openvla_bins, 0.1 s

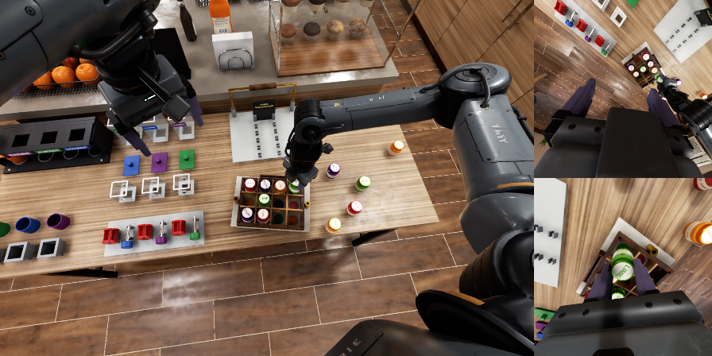R 96 10 791, 0 41 91, 65 69 -31, 38. L -170 -82 430, 0 40 91, 80 -55 24, 94. Base. Camera 1604, 0 -40 -91

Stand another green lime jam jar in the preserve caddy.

128 129 130 128 128 128 0 128 128 128 128 128 128 255 128 128 128
